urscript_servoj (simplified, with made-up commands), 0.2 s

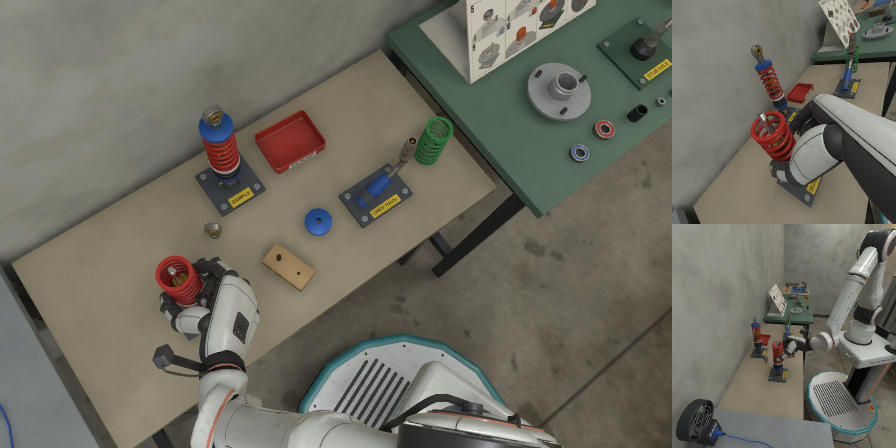R joints -25 20 135 101 -58 55, 604 33 170, 78 5 -63, -2 -99 -11, 25, tips 22 35 176, 21 100 177, 9 64 89, -14 61 79, -31 59 73. Torso joints 531. Camera 343 91 1092, 11 -31 -94, -82 -56 9
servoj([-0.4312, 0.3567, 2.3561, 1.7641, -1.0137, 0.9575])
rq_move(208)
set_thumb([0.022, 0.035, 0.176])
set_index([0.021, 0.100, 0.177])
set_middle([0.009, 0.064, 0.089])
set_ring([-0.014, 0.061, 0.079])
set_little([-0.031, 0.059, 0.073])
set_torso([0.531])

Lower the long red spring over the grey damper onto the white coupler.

servoj([-0.4297, 0.3583, 2.3571, 1.7623, -1.0119, 0.9581])
rq_move(235)
set_thumb([0.024, 0.053, 0.172])
set_index([0.023, 0.082, 0.173])
set_little([-0.030, 0.059, 0.073])
